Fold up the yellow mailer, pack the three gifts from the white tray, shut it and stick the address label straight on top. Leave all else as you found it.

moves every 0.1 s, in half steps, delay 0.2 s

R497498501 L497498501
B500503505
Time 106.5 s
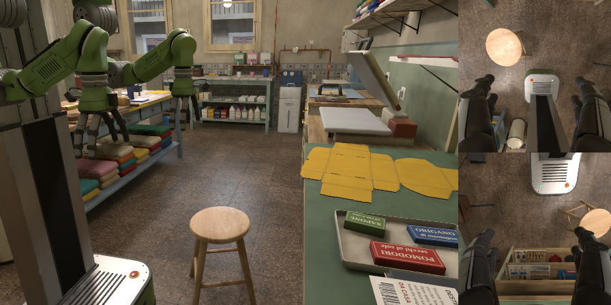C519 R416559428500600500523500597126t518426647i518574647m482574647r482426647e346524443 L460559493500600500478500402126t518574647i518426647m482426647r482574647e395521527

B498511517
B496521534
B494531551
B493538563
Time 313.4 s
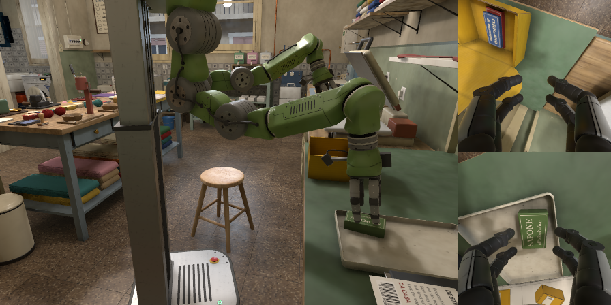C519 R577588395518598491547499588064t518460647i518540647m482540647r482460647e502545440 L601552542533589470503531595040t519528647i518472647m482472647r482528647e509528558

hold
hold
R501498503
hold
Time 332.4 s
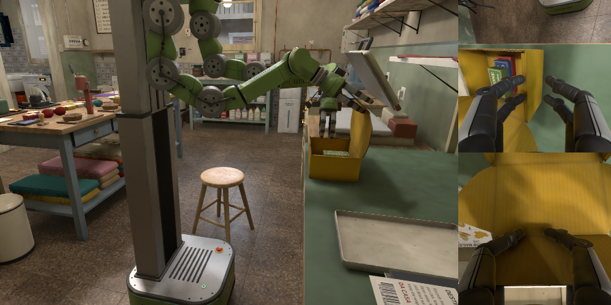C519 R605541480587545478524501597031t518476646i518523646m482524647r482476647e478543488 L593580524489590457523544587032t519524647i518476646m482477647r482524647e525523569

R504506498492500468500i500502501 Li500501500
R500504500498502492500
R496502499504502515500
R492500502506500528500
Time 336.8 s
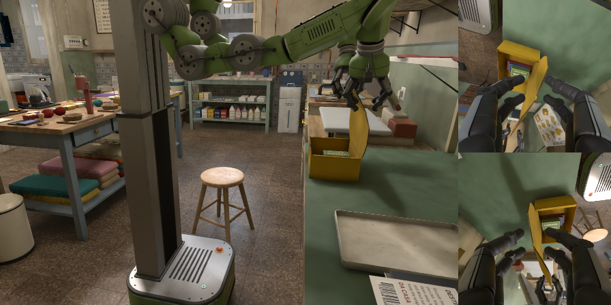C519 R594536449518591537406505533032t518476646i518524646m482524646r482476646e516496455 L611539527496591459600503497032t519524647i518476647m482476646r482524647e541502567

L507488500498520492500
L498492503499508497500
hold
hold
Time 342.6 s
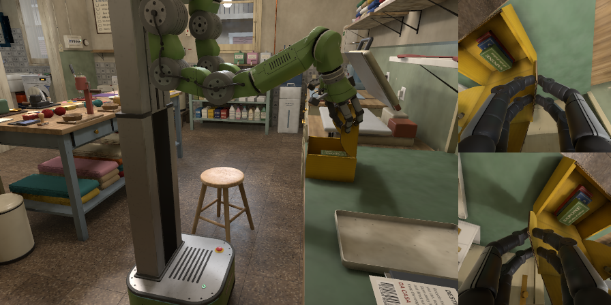C519 R587554459544589508477503597000t519489647i518503646m482509646r482495645e491527473 L602554520536589473565497576000t519508647i518495647m482492646r482506646e515530564

R498498521501534498500 L489500483497466501500
R498498521501534498500m500493497r500511495 L491500484498466499500m500508496
R500500522503532499500 L491500484497466498500
R501500520503532499500 L491500484496466499500
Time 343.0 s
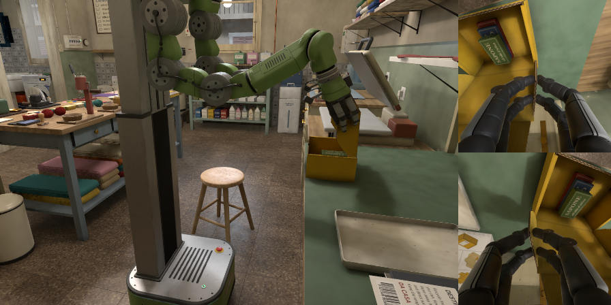C519 R587554462546589497505501600000t519489647i518503646m482509645r482494645e488529478 L600554517543589483541498591000t519508647i518494647m482492646r482507646e511531561

R501498520502534497500 L492500483497466501500
R503498521501534498500 L493500481498466499500
R504498519501534498500 L495500482498468499500
R505498518501530498500 L496500485498470499500i500515493m500506498
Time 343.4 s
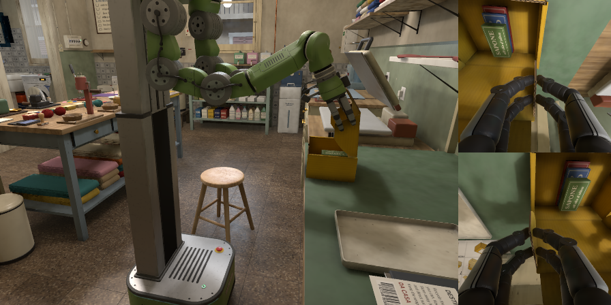C519 R587554465545588488526500597000t519489647i518503646m482508645r482493645e488529480 L599554515546588491520500598000t519508647i518494647m482493645r482507646e511530558

R503498514501520498500i500488494m500495498r500513494 L496500488498480499500
hold
hold
hold
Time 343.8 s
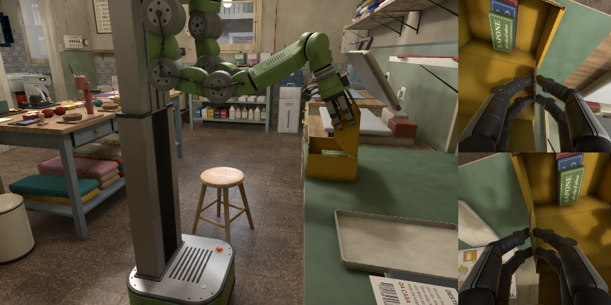C519 R587554467543588481544498590000t519489647i518503646m482508645r482493646e489528483 L599554512548588498501501600000t519507647i518494647m482493646r482508646e511529554

R486508510497498486500 L483510501497502486500
R471516512493498471500 L468518505493502471500
R460524514491498463500 L458526508491502463500
R462526513489498462500 L458528508491502460500
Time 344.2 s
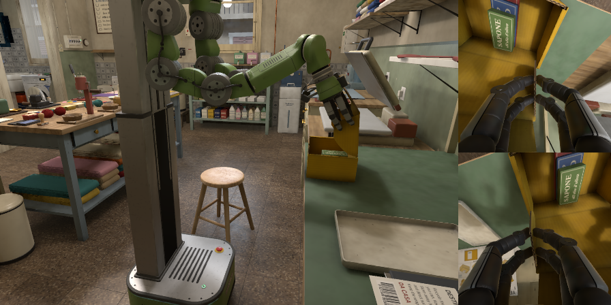C519 R586555467548585479544497590000t519489647i518503646m482508645r482493646e487529484 L598555513553585497501503600000t519507647i518494647m482494646r482508646e509530555

R468530512489498462500 L465532506491502460500
R471532512489498462500 L469534506492502461500i500516492m500504498r500486493
R470534509488496461500m500496498 L471536507492504461500
R473536508487496462500 L474538507495506461500
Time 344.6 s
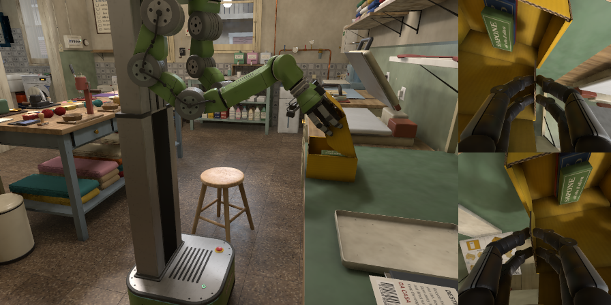C519 R579559469571565474542491590000t519489647i518504646m482508645r482493646e461543485 L590560515576565491503510599000t519507647i518494647m482493646r482508646e488545568

R475538505486494464500 L477540506497508462500
R479536503484492466500r500514493 L478538507497508462500
R480536501484492466500 L481538507498508463500
R483534503485492468500 L483536503500508464500
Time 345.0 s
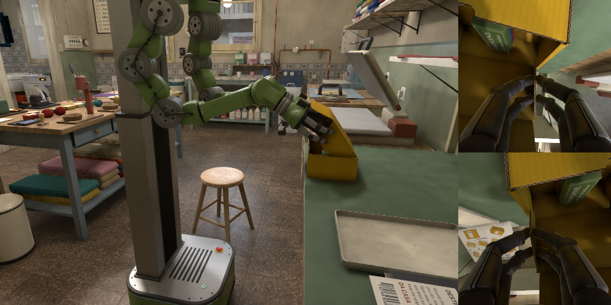C519 R574566470585543471536490593000t519489647i518504646m482509645r482494645e444549485 L586566517589543486509513599000t519507647i518494647m482493646r482508646e475552578

R489524505487494479500r500514492 L489526502501506477500
R495510504494496491500
Rm501496499r501513493
L498500496501502498500
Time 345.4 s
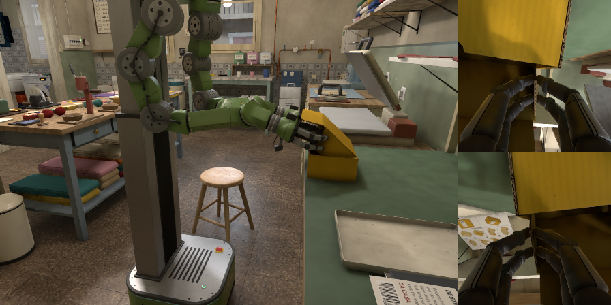C519 R572570470592528472532492594000t519490647i518504646m482508645r482493645e437552485 L584571517594528483515512598000t519507647i518494647m482493646r482508646e470554583

hold
hold
R498502503498500499500t500507497i500491496m500497499r500510495 L498502499502502497500t499491496i500513494m500503499r500490496
R498504503498498496500t500502499i500497499m500499500r500504499 L497504498t500497499i500504499m500501500r500496499
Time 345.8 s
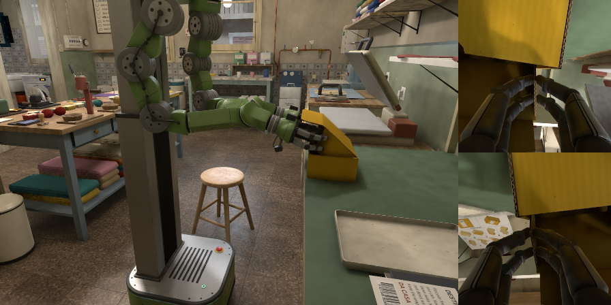C519 R572570470592528472531491595000t519490647i518504646m482508645r482493645e437552485 L584571517594528482515512598000t519507647i518494647m482493646r482508646e470555583

R499504502497498498500t500499500i500501500m500501500r500499500 L498504499502502497500t500501500i500499500m500499500r500501500
R498502499496498499500t500499500i500501500m500502500 L498502499504502498500t500501500i500499500m500499500r500501500
R500502500494496501500t500499500i500502500m500502500r500499500 L499502502504502498500t500502500i500498500m500498500r500501500
R496500499t500498500i500503500m500503500r500498500 L496500502506504499500t500502500i500498500m500497500r500501500
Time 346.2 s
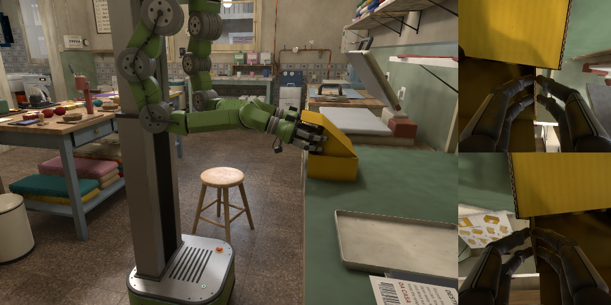C519 R571570470593526472531492595001t519488647i518505646m482509646r482491646e437552485 L583571517595526481516510598001t519509648i518492647m482493646r482511647e470555584

R476494503498498503500t500495500i500507500m500506500r500494500 L478494507506504502500t500506499i500493499m500493500r500505499
R455488511498498506500t500489500i500516500m500512501r500487500 L458484513507504504500t500512498i500488499m500488500r500512499
R442484514500498507500t500485500i500520500m500517501r500483500 L444480516508506506500t500513499i500486500m500486501r500516499
R440478515500500507500i500517501r500486501 L442476514508506506500t500508500m500490501r500514499
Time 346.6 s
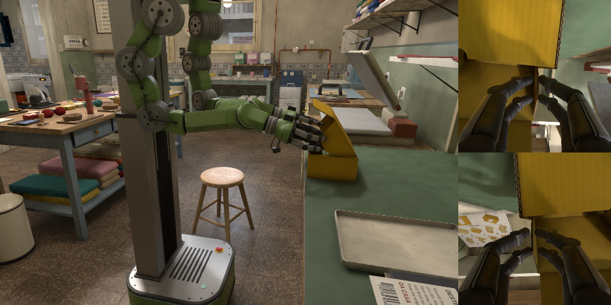C519 R567570471592528474529495596014t519482647i518512646m482515646r482486646e432551485 L580570518594528480519507598014t519516647i518486646m482486646r482517647e467554587

R440474515501500513500i500510500 L442472514506504509500r500506500
R441468516503500517500 L443468513504500515500i500498500r500498501
R441464516505500518500r500498500 L441466513504500519500
R447464518505500518500i500501500e472484484 L448466513506500521500
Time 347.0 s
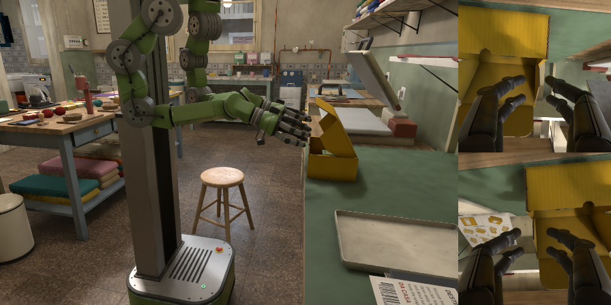C519 R555565475590536475529496596041t519471647i518528647m482529647r482472647e422546483 L567565521591535479521504598032t519524647i518476647m482477647r482528646e462551594

R468460522513506516500e504500486 L482476519501502524500r500498500
R491458525523514516500t500501500e537504491 L521488523494504530500e497492491
R506456528529518514500 L544494527491506532500
R508458527529520514500 L549496528489508534500
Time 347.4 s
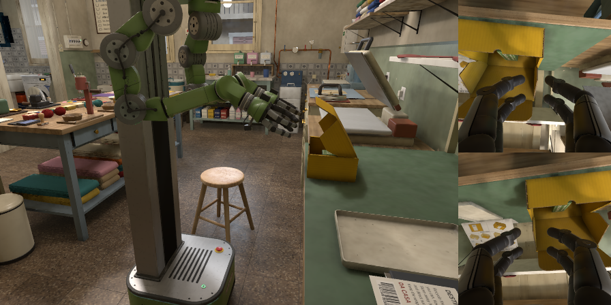C519 R547557479584548475533490594042t519471647i518529647m482529647r482471647e421544480 L563560525584550477522507597032t519524647i518476647m482477647r482524647e460548594

R508456527529520514500 L549494528489508534500
R506454528529518514500 L544494527488508533500
R506454528529518514500 L543492526489508531500
R504456527529518514500 L543494526491508532500
